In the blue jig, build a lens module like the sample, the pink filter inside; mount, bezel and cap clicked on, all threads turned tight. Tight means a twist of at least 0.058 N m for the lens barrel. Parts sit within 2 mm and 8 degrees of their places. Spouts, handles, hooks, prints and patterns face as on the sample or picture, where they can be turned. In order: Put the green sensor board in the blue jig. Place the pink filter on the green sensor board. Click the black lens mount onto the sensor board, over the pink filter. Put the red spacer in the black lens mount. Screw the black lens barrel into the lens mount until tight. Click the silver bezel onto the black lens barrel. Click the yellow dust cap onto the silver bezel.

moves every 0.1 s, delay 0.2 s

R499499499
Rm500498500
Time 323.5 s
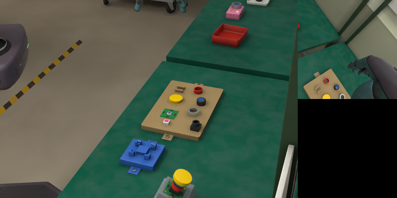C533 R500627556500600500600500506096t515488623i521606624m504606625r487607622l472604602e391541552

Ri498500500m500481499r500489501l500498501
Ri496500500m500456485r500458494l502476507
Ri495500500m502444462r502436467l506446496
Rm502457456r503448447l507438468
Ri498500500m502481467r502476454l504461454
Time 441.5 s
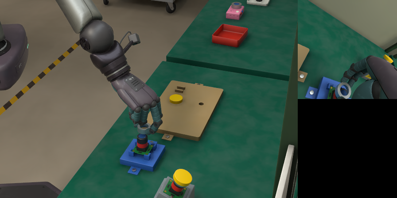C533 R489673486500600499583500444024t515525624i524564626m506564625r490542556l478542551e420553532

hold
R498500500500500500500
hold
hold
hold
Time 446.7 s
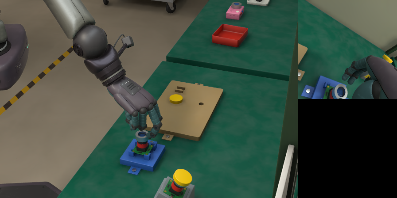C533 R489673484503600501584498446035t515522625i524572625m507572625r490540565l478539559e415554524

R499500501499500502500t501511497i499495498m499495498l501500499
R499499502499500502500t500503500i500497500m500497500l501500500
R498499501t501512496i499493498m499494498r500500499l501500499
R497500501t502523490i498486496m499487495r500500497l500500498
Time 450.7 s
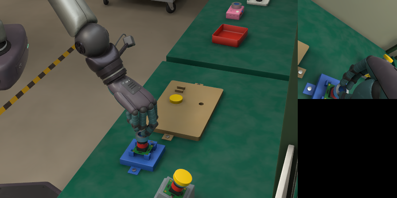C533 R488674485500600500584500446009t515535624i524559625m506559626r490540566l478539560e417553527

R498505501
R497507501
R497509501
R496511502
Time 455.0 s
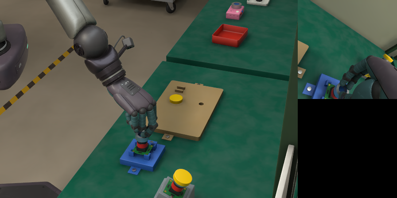C533 R488674485501600499584498446009t515535624i524558626m506559625r490540566l478539560e417554526

R499496500t501499500
Ri500501500
Ri500499499m500499499
hold
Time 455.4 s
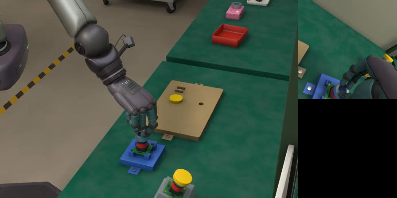C533 R488674485500600500584500446009t514536624i524560626m506560626r490540566l478539560e416553527

Ri500499500
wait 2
R499500500
R499502500
R499503501
R498504501
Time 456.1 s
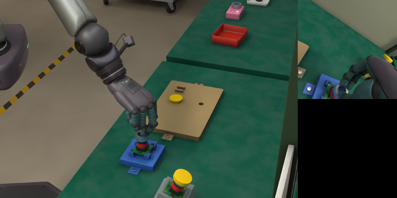C533 R488673485500600500584500446009t515535624i524559626m506559625r490540566l478539560e416553527

R498504501
R498505501
R498506501
R497507501i500501500
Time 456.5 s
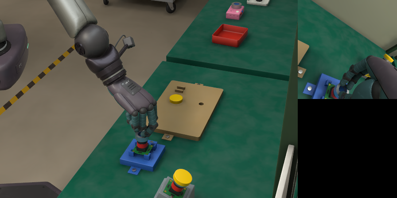C533 R488674485500600500584499446009t515535624i524558625m506559625r490540566l478539560e417554527

R496508501
R496509502m500500501
hold
R497509502m500501501
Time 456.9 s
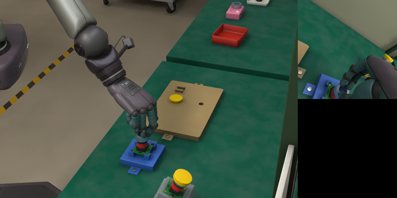C533 R488675485501600499584499446008t515535624i524558625m506558625r490540566l478539560e417554526

Ri500502501
hold
hold
R496509502500500500500
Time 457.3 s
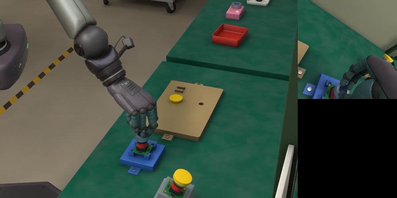C533 R488675485501600499584498446008t515535624i524558625m506558625r490540566l478539560e417554526

R496509502500500499500t499500501i500502501m501501502
R496510502499500498500
R496510502499500498500
Rm500502501
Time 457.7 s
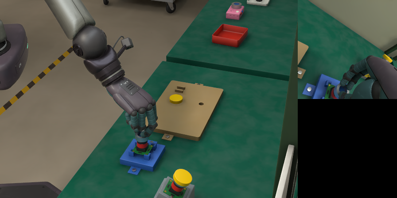C533 R488675485503600498584496446008t515535624i523558625m506558625r490540566l478539560e416554526

R497511502t499499500i500502501m500502501
Rt499498500m500502501
hold
hold
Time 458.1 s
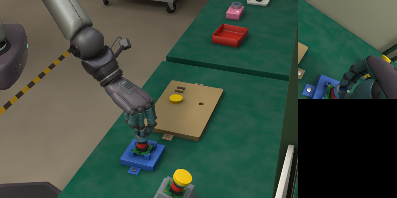C533 R488674485506600496584493446008t515536625i523559626m506559625r490540566l478539560e416554525

R497512501
Rt499497500
R497513501i501502500
Ri501502501
R497514502t500497501
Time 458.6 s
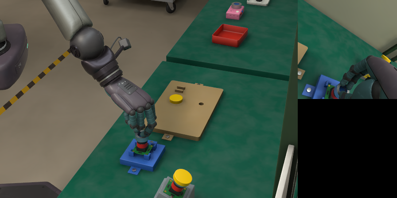C533 R488675485506600496584493446008t515536624i523559626m506559625r490540566l478539560e416554525

Rm500502502
hold
Rm500503502
Rt500497501
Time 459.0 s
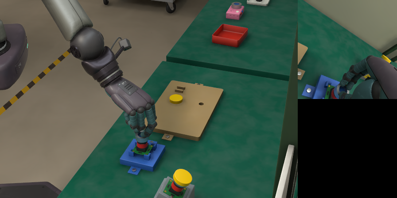C533 R488675485506600496584492446008t515535624i524558626m506558625r490540566l478539560e416554525

Ri501504500
hold
R496513501
R497510501t500496502i501503501m500503502
R498508501m500503502
R499504501
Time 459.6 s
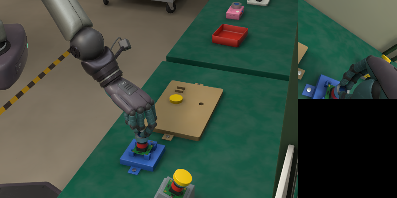C533 R488675485506600496584493446008t515536624i524559625m506559625r490540566l478539560e416554525

R499501500
R500498499501500502500
R501496499502500503500t500494501i500501501
R501496499502500503500i500499500
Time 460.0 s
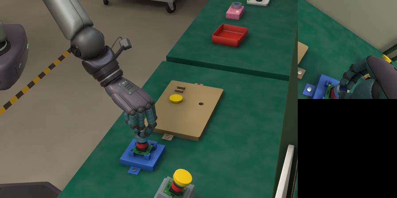C533 R488675485505600497584494446008t515536625i524560625m506559625r490540566l478539560e416554526

Rt500500499i499498499m500500499
Rt500503499i499498499m500498499
Rt500504499
Rm500498499
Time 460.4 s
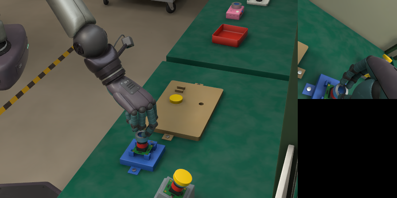C533 R488674485502600499584498446015t515531626i524560626m506561627r490540566l478539560e416553527

R499498500501500501500
hold
R499498500501500501500
hold
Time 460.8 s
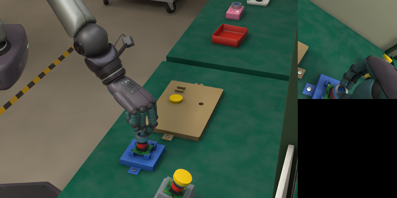C533 R488673485501600500584499446009t515535625i523559625m506559625r490540566l478539560e416553527

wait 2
Rt500498500i500503501m500499500
Rt500488502i500515503m499491492
Rt500471502i499532502m499483474
Rt500460499i496539499m499486459
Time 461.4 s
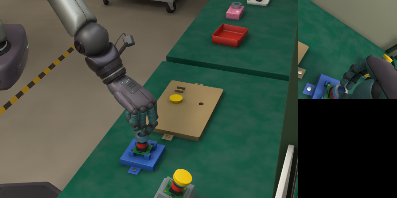C533 R488673485500600500584500446011t515534625i524561626m506558625r490540566l478539560e416553527

Rt500464497i492532496m501493463
Rm501501475
hold
Ri498502499
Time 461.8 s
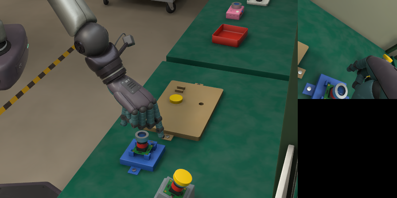C533 R488673485500600500584500446063t515494624i518602625m506542582r490540566l478539560e416553527

Rt500499500
hold
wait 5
R502499509500499500500t500510501i500490502
R505500519500498500500t500516500i500482498
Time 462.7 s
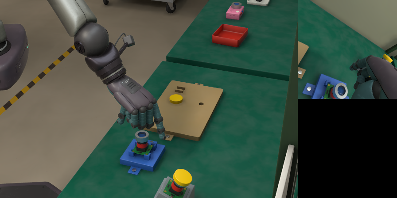C533 R488673485500600500584500446072t515488623i515606623m506543575r490540566l478539560e416553527

R510502535500497500500t500515499i500483497
R515505546500496500500t500511494i500487489
R518508555500494500500t501512487i501489485
R519510559500493500500t501511485i500496493
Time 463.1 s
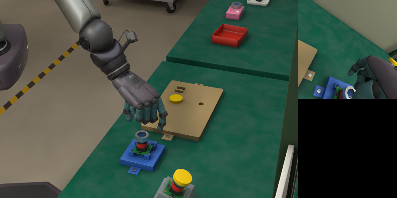C533 R491674493500600500585500448047t515504623i515587622m506543575r490540566l478539560e418553531

R519512561500493500500t500505491i501497493
R519513562500492500500t499500498i500500499
R520514562500492500500t500505500i501493497m500500498r500501498l501500499
R519515560500493500500t500502497i500499498m500500499r500501500
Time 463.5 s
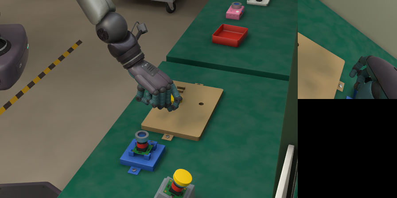C533 R499678514500600500589500455032t516515609i516579610m506543575r490540566l478539560e425554544

R518515555500494500500t500508499i501493498m500500498r500500499
R516515549500495499500t500499498i500502499m500500501r500500501
R511514536500496499500
R507512524500497500500
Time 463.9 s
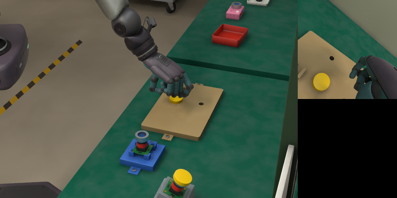C533 R507683535499600500593501463025t516519608i516574607m506543573r490540566l479539559e432558558

R504507511500498500500
hold
R500500500
hold
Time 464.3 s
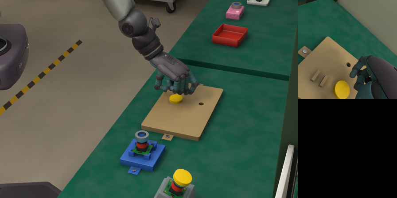C533 R510687543500600500594500467029t516516607i516577607m506543574r490540566l479539559e436562565

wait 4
R499500499
hold
hold
R499503499
R500507499
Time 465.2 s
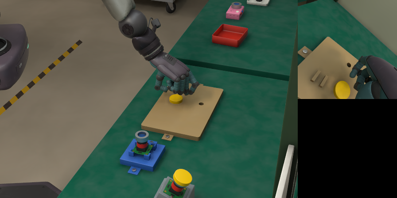C533 R510688543500600500594500467029t516516607i516577607m506543574r490540566l479539559e437563565

R500510499
R499511499
R499509499
R499507499
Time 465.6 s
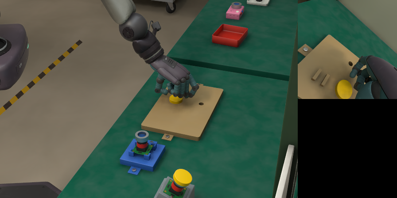C533 R510690543500600500594500467029t516516607i516577607m506543574r490540566l479539559e438564564

R499506499
R499504500
R500502500
hold
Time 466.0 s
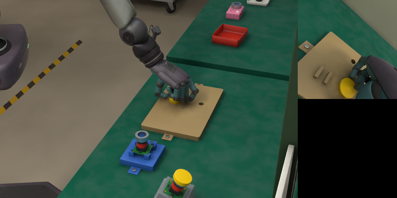C533 R510693543500600500594500467029t516516607i516577607m506543574r490540566l479539559e440566563

hold
hold
Rt501507499i500495500
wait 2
Ri500495500
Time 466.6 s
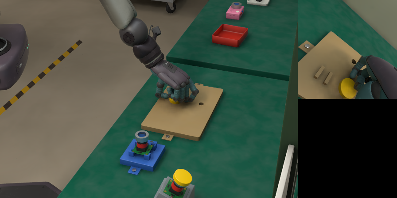C533 R511693543500600500594500467025t516519607i516575607m506543574r490540566l479539559e441566563

Rt500499500i500498500
Rt500498500m500500499r500500499
Rt500501499i500497499m500500497r500500497l500500498
Rt500504499i501496499
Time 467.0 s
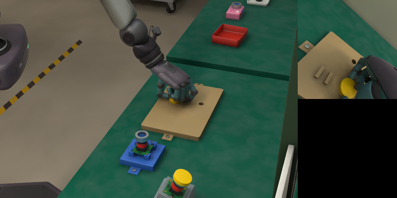C533 R511694543500600500594500467021t516522606i517572607m506543574r490540566l479539559e441566563

R499497499m500500497r500500497l500500497
R499492499t501506499i501494499m500500497r500500497
R498486495t501506499m500500497l501501498
R495483487500501500500m500500497r500500497l501501498
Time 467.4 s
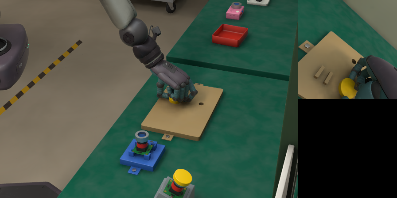C533 R510693543500600500594500467020t516522606i517570607m506543571r491540563l479539557e440566563

R490482474500503500500t501507498i501494498m500500497l500501498
R486480460500504500500t500507498m500500497r499500497l500500498
R482480448500505500500m500500497l500500498
R480481442500506500500m500500497r500501497l500501498
